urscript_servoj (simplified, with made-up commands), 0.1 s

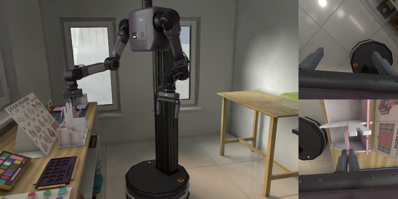R joints 25 0 -6 60 -34 -85 -20, 559 -151 901, 0 0 -100, 87 -50 0, 4. L joints -31 -9 43 116 -62 -68 31, 245 371 903, 17 3 -99, 17 -99 0, 110. Torso joints 920. Base. Camera 1057 1187 1251, -63 -75 -22, -76 65 -3
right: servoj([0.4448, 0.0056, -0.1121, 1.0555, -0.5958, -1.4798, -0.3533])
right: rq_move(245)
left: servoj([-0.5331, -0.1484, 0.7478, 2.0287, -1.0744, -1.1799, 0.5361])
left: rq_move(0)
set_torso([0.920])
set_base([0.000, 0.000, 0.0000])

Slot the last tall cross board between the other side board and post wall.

right: servoj([0.4455, 0.0092, -0.1191, 1.0452, -0.5909, -1.4671, -0.3534])
right: rq_move(255)
